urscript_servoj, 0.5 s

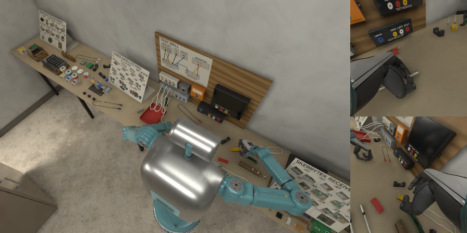R joints 82 70 -96 123 72 -38 30, 407 -200 181, -14 22 -97, 85 53 0, 10, tips 18 29 106, 18 65 108, 6 43 74. L joints 6 48 -39 107 41 -31 36, 378 176 -4, -8 -45 -89, -98 18 0, 0, tips 18 -35 105, 19 -56 107, 7 -44 70. Torso joints 365. Base. Camera -272 -133 1418, 45 29 -84, 55 -83 1
servoj([1.4272, 1.2294, -1.6726, 2.1535, 1.2598, -0.6626, 0.5204]) # right
rq_move(227) # right
set_thumb([0.018, 0.029, 0.106]) # right
set_index([0.018, 0.065, 0.108]) # right
set_middle([0.006, 0.043, 0.074]) # right
servoj([0.1063, 0.8327, -0.6786, 1.8616, 0.7115, -0.5487, 0.6270]) # left
rq_move(255) # left
set_thumb([0.018, -0.035, 0.105]) # left
set_index([0.019, -0.056, 0.107]) # left
set_middle([0.007, -0.044, 0.070]) # left
set_torso([0.365])
set_base([0.000, 0.000, 0.0000])

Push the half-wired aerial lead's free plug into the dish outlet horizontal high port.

rq_move(228) # right
set_thumb([0.018, 0.029, 0.107]) # right
set_index([0.018, 0.065, 0.107]) # right
servoj([0.0928, 0.8474, -0.6480, 1.9188, 0.6879, -0.5986, 0.6686]) # left
set_thumb([0.019, -0.052, 0.096]) # left
set_index([0.022, -0.040, 0.097]) # left
set_middle([0.007, -0.044, 0.064]) # left
